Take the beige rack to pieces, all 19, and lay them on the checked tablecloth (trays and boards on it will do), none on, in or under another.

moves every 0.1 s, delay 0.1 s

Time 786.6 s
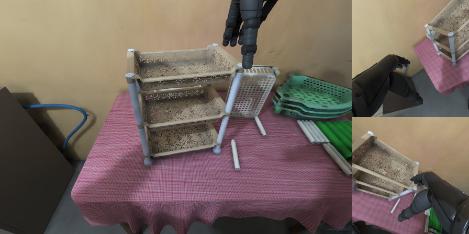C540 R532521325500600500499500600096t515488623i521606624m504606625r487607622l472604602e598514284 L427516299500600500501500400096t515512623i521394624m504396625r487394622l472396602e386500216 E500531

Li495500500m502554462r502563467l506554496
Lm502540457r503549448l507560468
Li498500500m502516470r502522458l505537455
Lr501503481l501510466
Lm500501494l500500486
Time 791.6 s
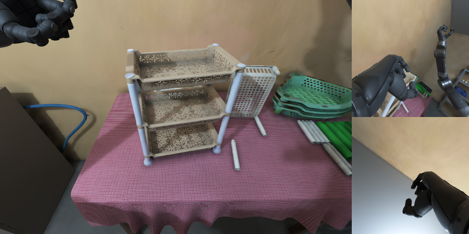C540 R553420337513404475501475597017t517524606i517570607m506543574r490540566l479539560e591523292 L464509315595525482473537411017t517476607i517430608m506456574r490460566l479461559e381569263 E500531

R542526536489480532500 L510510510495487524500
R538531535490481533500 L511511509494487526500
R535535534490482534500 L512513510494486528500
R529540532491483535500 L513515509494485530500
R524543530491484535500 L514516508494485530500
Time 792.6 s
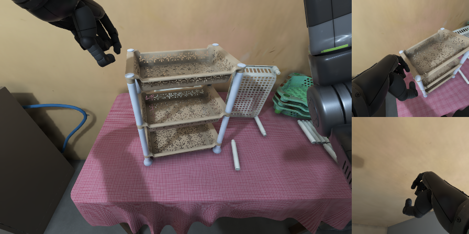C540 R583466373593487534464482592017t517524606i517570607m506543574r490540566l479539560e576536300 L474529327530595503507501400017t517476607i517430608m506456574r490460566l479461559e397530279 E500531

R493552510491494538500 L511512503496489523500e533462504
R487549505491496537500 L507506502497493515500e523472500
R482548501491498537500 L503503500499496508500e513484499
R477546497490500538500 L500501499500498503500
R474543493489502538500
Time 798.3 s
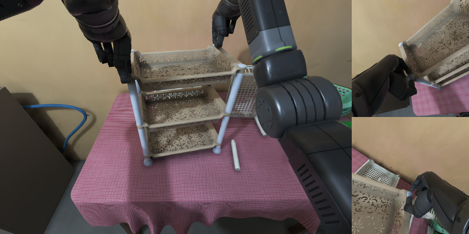C541 R536538384500600500501500600007t517530606i518561608m506543573r490540564l479539558e555539302 L476538328500600500521500402008t517470606i518439607m506456572r490459564l479461558e409512280 E500531

R500492498m500500498 L501491498
R500490498e502487498 L500490498
R501489498e504486497 L500489499
R502488499e502484496 L501489499
R501491499e499487497 L501491499
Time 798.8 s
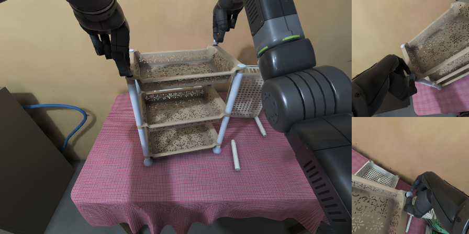C540 R536534384500600500501500600007t517529606i518561608m506543570r490540563l478540557e555534301 L476534328500600500521500402007t518469607i518439608m506456571r490460563l478461557e410511279 E500531

hold
hold
hold
R500499498
hold
hold
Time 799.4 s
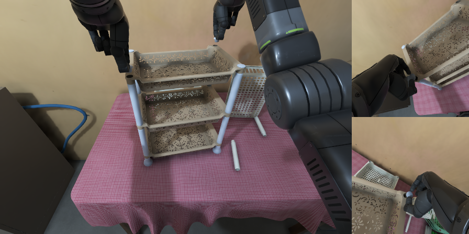C540 R536533384500600500501500600007t517529606i518561608m506543570r490540563l478540557e555532300 L476533328500600500521500402007t518469607i518439608m506456571r490460563l478461557e411510279 E500531

R504495498 L500495498
R508491498501501500500 L498492498500499500500e500492494
R520488496503501500500 L493490497501497500500e497488489
R534488493505502500500 L488491496502494499500e493492489
R548495491506502500500 L485499494502493499500e490499492
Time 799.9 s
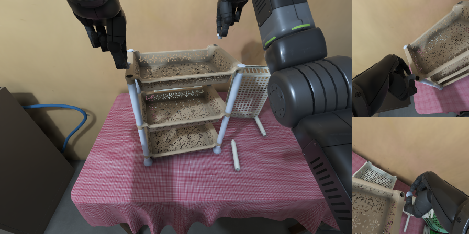C541 R539530383500600502502498600007t517529606i518561608m506543570r490540563l478540557e557531300 L475530327500600500523500403007t518469607i518439608m506456571r490460563l478461557e410507276 E500531

R555503490505503500500 L483509493502492499500e487500490
R560512489505503500500e548532498 L482519492502491499500e483501488
R561517486505504500500e551535493 L482526490502490499500e483505490
R558525484504504500500e546539490 L484533489502490499500e485511495
R555530484504505501500 L485539489501489499500e487514499
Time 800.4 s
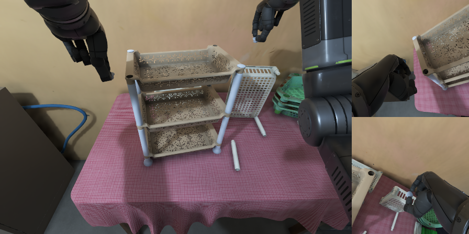C540 R568533379501599513508487599007t517529606i518561608m506543570r490540563l478540557e580547301 L466537324502600505538504408007t518469607i518439608m506456571r490460563l478461557e402507271 E500531

R553536484503506501500 L487544489500488499500e491515503
R547540483502506501500 L490548487500487499500e496514506
R542547481500507501500 L493552486500486500500
R537551481499508501500 L496554486500486500500
R532555482498508501500 L500555487499486499500e511510516
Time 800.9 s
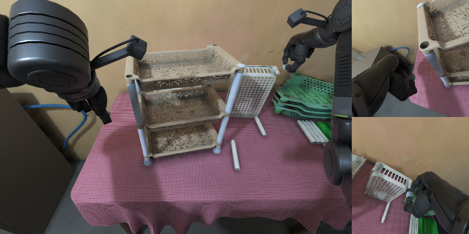C540 R595553371501598518519483597007t517529606i518561608m506543570r490540563l478540557e599571291 L459562318502600506558504419007t518469607i518439608m506456571r490460563l478461557e397515272 E500531

R527557483497508501500 L501555488498487499500e515506516
R523559484496508501500 L501553488498487500500e519511520
R521560485495508501500 L502552488498487500500e518518523
R520560487494509501500 L502551489498488500500
R518560488494509501500 L502550490498489500500
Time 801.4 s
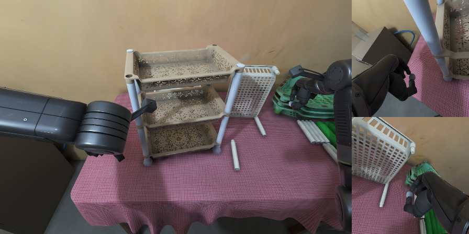C540 R610585362501599512533489594007t517529606i518561608m506543570r490540563l478540557e607591275 L460591312501600504576502436007t518469607i518439608m506456571r490460563l478461557e404522282 E500531

R516561490494508501500 L501549492498490501500
R515558491494507501500 L500546494498491501500e517529517
R511549494495505501500 L499540495498492500500e512524512
R506537496497504500500 L499532497499495500500e507520508
R502521498 L499520498499498500500e506513505
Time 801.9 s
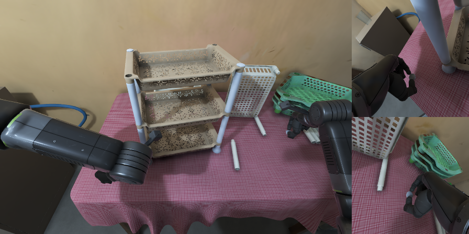C541 R619616357500600501546500589007t517529606i518561608m506543570r490540563l478540557e607603264 L461617308500600500587500450007t518469607i518439608m506456571r490460563l478461557e412536292 E500531

R499510498 L499510499t499500499
R499504499i500499500 L499504499t499500500i500501500
Rt500499500i500501500 Lt500501500i500499500
R499500499t500498500i500502500 L499500499t501501500i500498500
Rt500497500i500503500 Lt501502500i500497500
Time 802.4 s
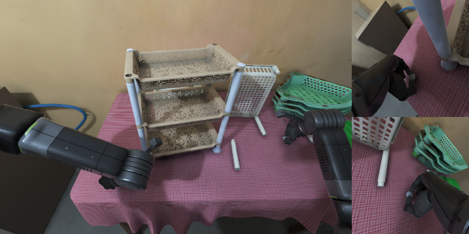C541 R619623357500600500547500588008t517529606i518561608m506543570r490540563l478540557e606605262 L461623307500600499588500452007t517470607i518439608m506456571r490460563l478461557e414540293 E500531

Rt499494501i499508500m500500502r500500501l500500501 Lt499507501i499492500m500500502r500500502l500500501
Rt499496500i499507499m500500503r500500502l500500502 Lt499505500m500500503l500500502
Li499495499r500500502
Rt500501500r500500502 Lm500500502r500500502l501500502
Rm500500501
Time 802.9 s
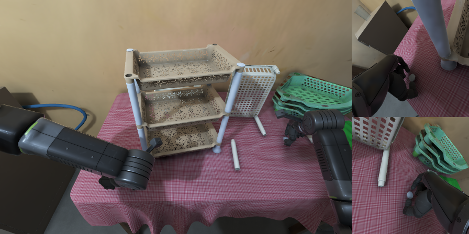C541 R619624357500600500547500588018t517524606i517569608m506543573r490540565l478540558e606605262 L461623308500600499588500452017t517476607i517431608m506456573r490460565l478461558e414540293 E500531

Rl501499501
R499498500
R499497500
hold
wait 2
R499495499 L499495500
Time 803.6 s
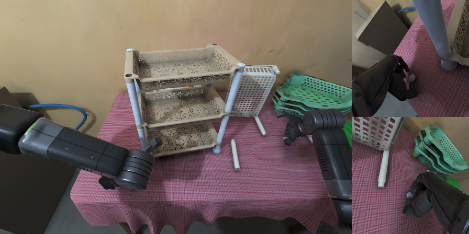C541 R619623357500600500547500588017t517525607i517570607m506543574r491540566l479539560e606605263 L461623308500600499588500452018t517476607i517430607m506457574r490460566l479461560e414540293 E500531

R498489498 L499489500
R496479495501498502500 L498478499500501500500
R492469491502495505500 L497466499500504500500
R484460482503491508500 L495456501500507500500e484470485
R476455475504488509500 L493450502500509500500
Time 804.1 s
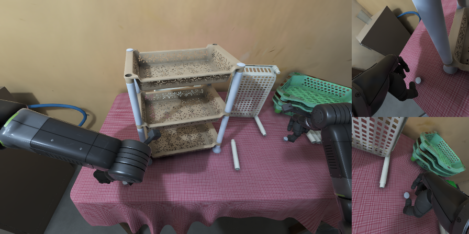C541 R617614354495600502543501590017t517525607i517570607m506543574r491540566l479539560e608603263 L460612308500600499586500448018t517476607i517430607m506457574r490460566l479461560e411535291 E500531

R470452471504487510500 L492449503500510500500
R467452471503487510500 L492452504500511500500
R465450474504487509500e509490504 L492451507500512500500
R464449475504487509500e521479500 L493450508500513500500e481479474
R463448478504487508500e529467497 L495448510500514500500e484481475
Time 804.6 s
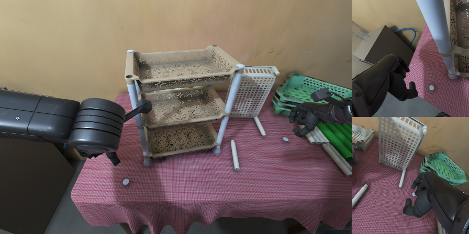C540 R600589341478597507521498598017t517525607i517570607m506543574r491540566l479539560e612601262 L456586311500600499573500432018t517476607i517430607m506457574r490460566l479461560e401521279 E500531

R462447482504487507500e530459499 L497445513500515500500e487484478
R461448487504488505500e524455504 L498446518500515500500e491487482
R461449493504488503500e512459515 L499446522500516500500
R462452499503489501500e501463523 L502448526500515500500
R464456504503490500500e492466530 L504452529500515500500
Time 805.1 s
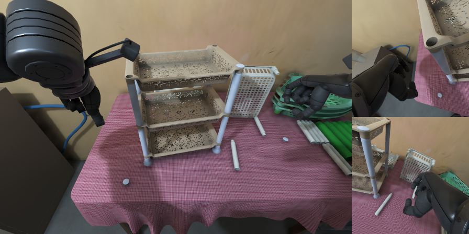C540 R579562334469595507499492600017t517525607i517570607m506543574r491540566l479539560e624581264 L455557321500600499552499414018t517476607i517430607m506456574r490460566l479461560e395513269 E500531

R467460507502492498500e490465529 L506457531500513500500
R469464509501493496500e489463526 L508463533501512500500
R470466511501494494500e485461525 L510466536501511500500
R472470511501496493500e482463523 L510472538501509500500
R473474511500497492500e483462519 L511477540501507500500
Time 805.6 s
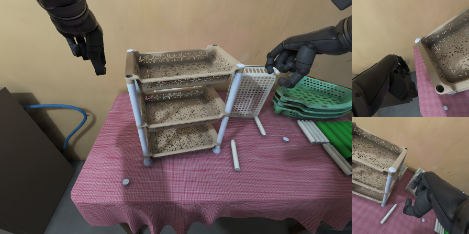C540 R563543338475597505484491598017t517525607i517570607m506543574r491540566l479539560e618561279 L459537339499600499531499405018t517476607i517430607m506457574r490460566l479461560e402508272 E500531

R473477510499497491500e484461515 L511483541501506500500
R474480508499498491500e482463513 L511489541501505500500
R473484505499499491500e479466512 L511495540501504500500
R474490503498499491500e482470508 L510501536
R478496501498499491500e484475506 L508508530502501500500
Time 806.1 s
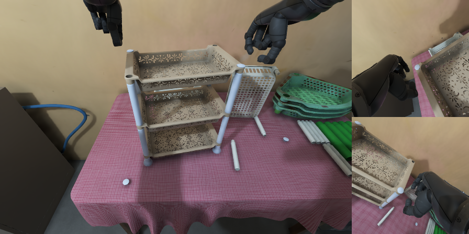C540 R549533343492600502479496598017t517525607i517570607m506543574r491540566l479539560e608541287 L465530361499600498522499402018t517476607i517430607m506456574r490460566l479461560e418507281 E500531

R485500499499500494500 L505509520
R492501499499500497500 L502506510
R497501498
hold
hold
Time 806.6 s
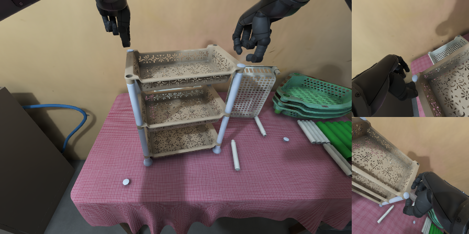C541 R544533343500600499479501598017t517525607i517570607m506543574r491540566l479539560e603534289 L467533369499600500521500402018t517476607i517430607m506456574r490460566l479461560e425509286 E500531

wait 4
R500500499 L500499499
hold
hold
hold
R500501498 L500502499
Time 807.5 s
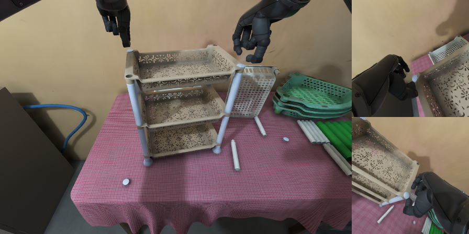C540 R544533343500600499479501598017t517525607i517570607m506543574r491540566l479539560e603534289 L467533369499600500521500402018t517476607i517430607m506456574r490460566l479461560e425510286 E500531

R500505498 L500505498
R500508499 L499509498
R499510499 L500510498
R499508498 L500508499
R499504499 L499505499
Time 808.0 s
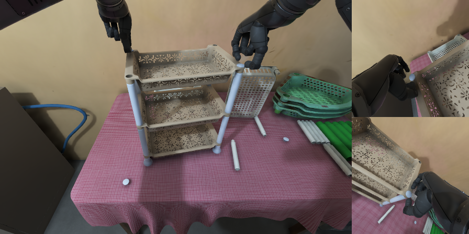C541 R544537343500600499479501598017t517525607i517570607m506543574r491540566l479539560e604536289 L467537369499600500521500402018t517476607i517430607m506456574r490460566l479461560e423511286 E500531

R500501499
hold
hold
Rt500502499i500497500 Lt500497500i500503500
R499499499t501505499i501495500 Lt500495500i500505500
Rt501504500
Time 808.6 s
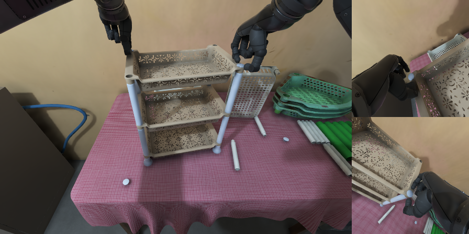C540 R544538343500600499479501598016t517525607i517569607m506543574r491540566l479539560e605537288 L467538369499600500521500402017t517475607i517431607m506456574r490460566l479461560e422512286 E500531

Ri501495500 Li500505500
Rt500502500i500495500 Li500505500
Ri500495500 Lt500498500i500505500
Rt500503500i500495500 Lt500497500i500505500
Rt500499500i500499500 Lt500498500i500501500
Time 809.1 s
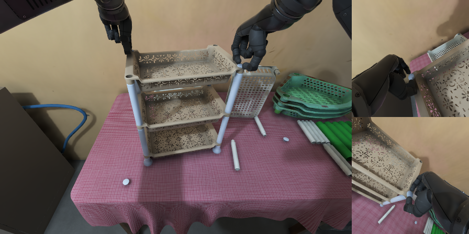C540 R544538343500600499479500598008t517530607i518562608m506543574r491540566l479539560e604537289 L467538369499600500521500402008t517470607i518438608m506457574r490460566l479461560e422512286 E500531

Rt500500499m500501499r500500499l500500499 Lt500500499i500502499m500500499r500500499l500500499
Rm500500498r500500498l500500498 Lm500500498r500500498l500500498
Rt500502499i500498499m500500497r500500497 L500499499t501499499i501503499m500500497r500500497
R500496498l500501498 L500496498l500500498
R500493498 L500493498
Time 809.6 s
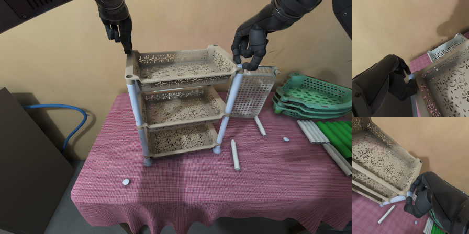C540 R544538343500600499479501598007t517530606i518561608m506543571r491540563l479539558e604537289 L467538369499600500521500402007t517470606i518439608m506456572r490460564l479461558e423512286 E500531

R499490499 L500491499
R499489499 L500490499
R499489499 L499489499
R500489499 L499489499
L500493498
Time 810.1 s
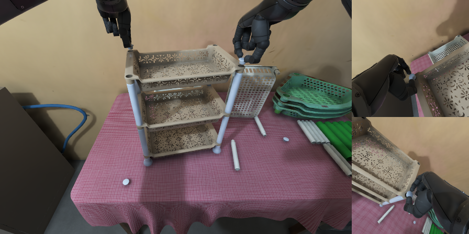C540 R544534343500600499479501598007t518530607i518561608m506543571r491540563l479540557e603535289 L467534369500600500521500402007t518470607i518439608m506457571r490460563l479461557e424510286 E500531

R500497499 L500497498
hold
hold
R501495499501501500500e501495498 L497495497
R504492499501502500500e503489495 L493492495500499500500
R511492500500505500500e507489492 L485492488500498500500
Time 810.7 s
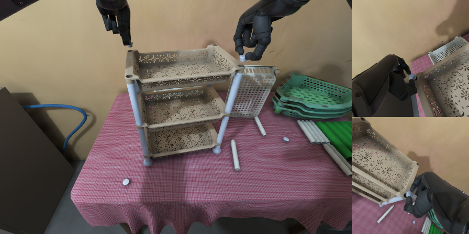C541 R544532343500600500479500598007t518530607i518561608m506543571r491540563l479540557e603533289 L467532369499600500521500402007t518470607i518439608m506457571r490460563l479461557e425510286 E500531

R518498502500508500500e507495494 L478497481500497500500
R523508504500509500500e512505493 L475508475500497499500
R526519505500509500500 L477518471500497499500
R528529505500509500500 L482527467499497500500e465507483
R529533505500508500500 L488530466499496500500
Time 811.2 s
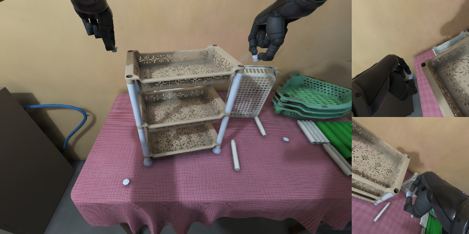C540 R555535345500600500492500600007t518530607i518561608m506543571r491540563l479540557e609533285 L457535359500600501526501403007t518470607i518439608m506457571r490460563l479461557e411510280 E500531

R531536505500509500500 L494534464499496500500
R533539506500509499500 L497538462499496500500
R534543506500510499500 L502542461500496500500
R535547506500510500500 L507546459500496500500e487510494
R537551506500511500500 L512550458499495500500
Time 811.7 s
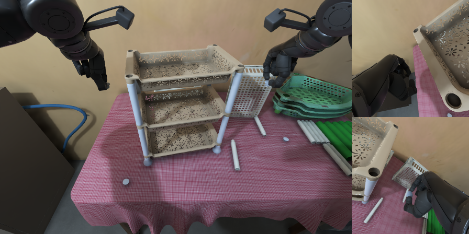C540 R571555349500600500509500600007t518530606i518561608m506543571r491540563l479540557e620545277 L454554340500600501533501406007t518470607i518439608m506457571r490460563l479461557e396516272 E500531

R538553507500511500500 L516551459499495500500
R538555507500511500500 L518555461499494500500
R537556507501511500500 L521556464499494500500e516510521
R535556506501511500500 L522558468499494500500
R534557506500510500500 L521559473500494500500
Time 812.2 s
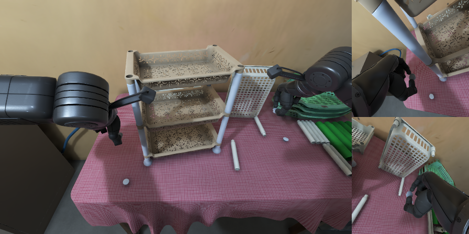C540 R589581353500600499527501596007t518530606i518561608m506543571r491540563l479540557e628557267 L462580321500600500541500409007t518470607i518439608m506457571r490460563l479461557e397522277 E500531

R531558506500510499500 L518562479500494500500e530528532
R527560505501510499500 L515563483499495500500e532533529
R518551502501508500500 L510554490500496499500e525533521
R510542500500506500500 L506545494500497499500
R503526500 L502528497500498500500
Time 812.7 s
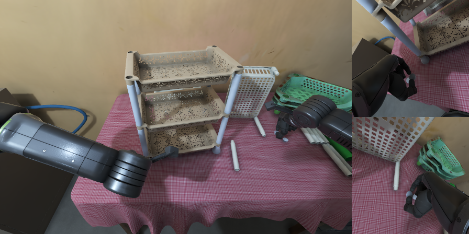C540 R606616356500600499545501589007t518530606i518561608m506543571r491540563l479540557e629567262 L472615309499600500551500414007t518470607i518439608m506457571r490460563l479461557e412537292 E500531

R500511500 L499512499t499499500i500502499m500500499
R499503500t500501500i500499500 L499504499t499500500i500501500m500500499
R499501499t500499500i500501500 L499502499t500501500i500499500m500500501
R499500499t500498500i500502500 Lt501502500i500498500m500500501
Rt500497500i500503500 Lt501503500i500497500
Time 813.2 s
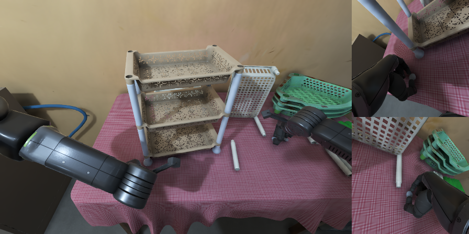C540 R608624357500600499547501588007t518530607i518562608m506543571r491540563l479540557e629569262 L473624308499600500552500415007t517470607i518439608m506457570r490460563l479461557e415543295 E500531

Rt499493501i499507499m500500502r500500501l500500501 Lt499507500i499492500m500500501r500500501l500500501
Rt499496500r500500502l500500502 Lt499504500m500500502r500500502l500500502
Ri499504500m500500503 Li499495499m500500502
Rr499500502 Lm500500502r500500502l500500502
Rl500499501
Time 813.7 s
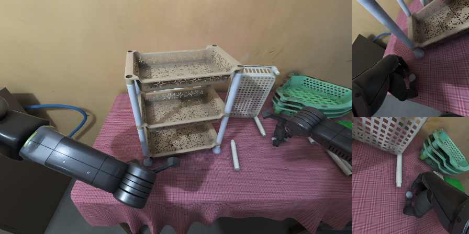C540 R608624357500600499547501588017t517524607i517569607m506543572r491540564l479540558e629569262 L473624308499600500552500415017t517476607i518431608m506457573r491460565l479461558e415543294 E500531

Rr500500501
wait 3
R499493499 L499495499
R499488499 L499489499
R499480499 L499481499
R499475499 L500476499e497483496
R499472499 L500473499e497482496
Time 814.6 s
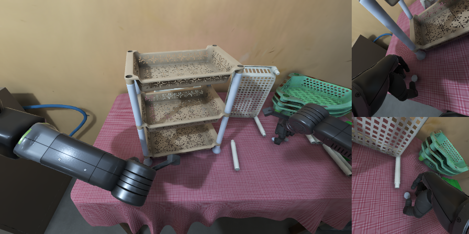C540 R608620357500600499547501588017t517524607i517569608m506543574r490540566l478539559e629568262 L473619308500600500552500415017t517476607i517430607m506457574r491460566l478461560e414541294 E500531

R499473499e502490502 L500473499e496483495
R500478500 L499479499e497487496
R500483500 L499485500
R499492499 L499493499
hold
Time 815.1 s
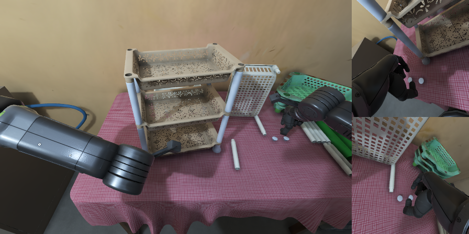C541 R608607356500600499547501588017t517524607i517569608m506543574r490540566l478539559e630563262 L473607308499600500552500415017t517476607i517430607m506457574r491460566l478461560e413532291 E500531

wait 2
R499499499 Lt500501501i500499503m500500501
Lt500506508i500492511m499499512
Lt500518516i501478517m498487534
Lt500529515i502473513m499456546
Lt501528507i506475504m501443535
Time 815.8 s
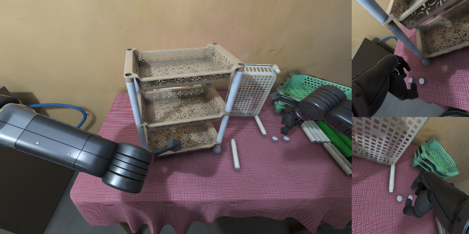C541 R608606356500600499547501588017t517524607i517569608m506543574r490540566l478539559e630563262 L473607308499600500552500415031t517483616i517419620m505455590r491460566l478461560e412532291 E500531

Lt498518500i506487499m502455515
Lm502476502
hold
hold
hold
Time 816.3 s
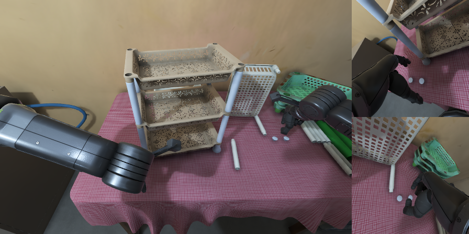C541 R608607356500600499547501588017t517524607i517569608m506543574r490540566l478539559e630563262 L473607308499600500552500415096t515512623i524395624m507395626r491460566l478461560e412532291 E500531

hold
Rt501498504i500505506m500500505
Rt501487514i501517515m499505523
Rt502475517i502528516m498528544
Rt499471511i505525509m499551543
Rt499477503i506517501m500556525
Rt497488499m502533505
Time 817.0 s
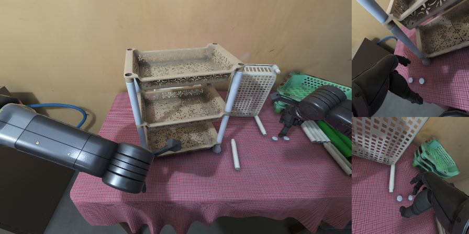C541 R608607356500600499547501588069t518500624i519598626m504569619r490540566l478539559e630563262 L473607308499600500552500415096t515512623i524395624m507394626r491460566l478461560e412532291 E500531

Rt498495499m502516499
hold
hold
Rm500501500
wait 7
R494491499501496499500t500506501i500496501m500497500 L495491502500502500500t500493501i500506501m500502499
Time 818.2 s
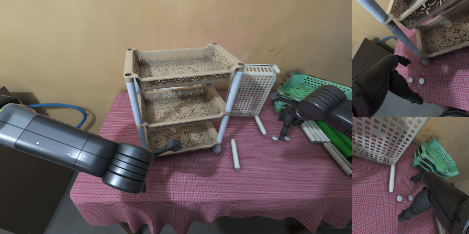C541 R608607356500600499547501588096t515488623i523605624m506606625r490540566l478539559e630563262 L473607308499600500552500415096t515512623i524395624m507394626r491460566l478461560e412532291 E500531

R488482499502492499500t500512501i500490501m500492500 L490481507500504500500t500487501i500512501m500508499
R481469498502485498500t500515501i501487500m500488500 L480467512501508501500t500484501i500515501m500512500
R477460497502480496500t500513500i501489500m500488500 L472456515501512503500t499487500i500513500m500513500e461479467
R476456497503477496500t500513500i500489500m500488500 L468450515501514503500t499487500i500512500m500513500e459480460
R478456496503475497500t500514500i500488500m500488500 L468449515501515503500t500487500i500512500m500512500e463486459
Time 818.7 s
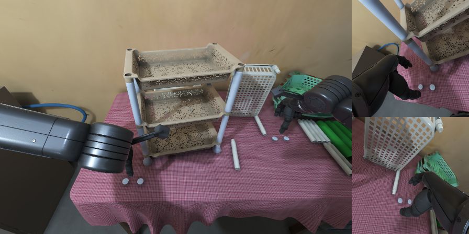C541 R602598356502600502532498595078t515502624i524592625m506596625r490540566l478539559e630560262 L467597312498600500544501410076t516497624i524409625m507404625r491460566l478461560e401525281 E500531

R480458496503475496500t500507500i500489500m500488500 L472451515500516503500t500493500i500505500m500512500e469493463
R479456497503475496500t500505500i500495500m500490500 L477451515501517504500t500496500i500505500m500505500e475495468
R478455497503473496500t500503500i500496500m500495500 L481452515501518504500t500498500m500505500e483496475
R477454496503472496500t500501500i500498500m500499500 L486451515501520504500t500499500i500502500m500501500e488495480
R474453496503471496500t500501500i500497500m500499500r500500499l501500499 L492451514501522504500t500498500i500501500m500501500r500500498l501500498
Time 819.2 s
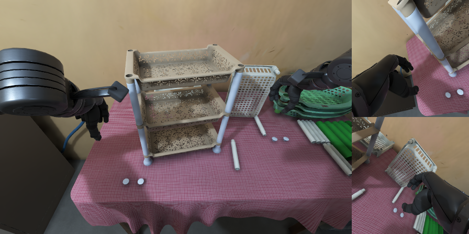C540 R590573355508599511481491598047t515516624i524578626m506578625r490540566l478539559e630554264 L451568322492600503513504401047t515484624i524423625m507421625r491460566l478461560e386521263 E500531

R472452496503470496500i500499500r499500500l501500500 L497452514502524504500t500501500r499500500l501500500
R470452496504469495500t500502500i500499500m500498500r500500499l500500499 L504453515502525504500t500498500i500502500m500502500r500500499l500500499
R468453497504468495500t500501500i500501500m500499500r500500501l500500501 L510454514502526505500t500499500i500501500r500500501l500500501
R466454498504468495500 L516457513503528505500t500497500i500501500m500501500r500499500
R464456498504468495500 L520460513503529505500t500501500i500499500m500501500r500500501e515489512
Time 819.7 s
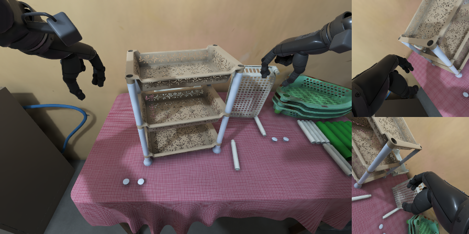C540 R575548354507597521431489572043t515518624i524576626m506576625r490540565l479539559e623546274 L452543330487599510469505405044t515482624i524424625m507423625r490460565l479461559e386518261 E500531

R461458499504468495500 L524463513503531505500t500501500e519488515
R461463500503469495500 L527468511504531505500e521491518
R459469502503469495500 L529475511504532505500e523494521
R458477504504469495500 L529484512504533506500
R462491508504471496500 L526498513504531505500
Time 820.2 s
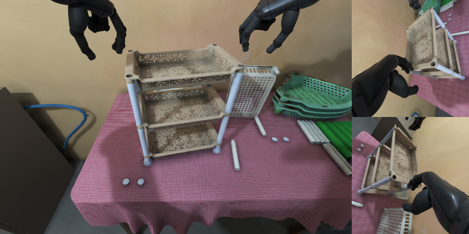C540 R556529354501596529404493526044t515518624i524576626m506576625r490540566l479539560e604533288 L463526337487597522426505433044t515483624i524424625m506424625r490460566l479461560e396512269 E500531

R467504510503474496500 L521510513504529505500
R478511510503482497500 L513516511503522503500
R488512506502489498500 L506515507502513502500
R496507502 L502508502502506501500
hold
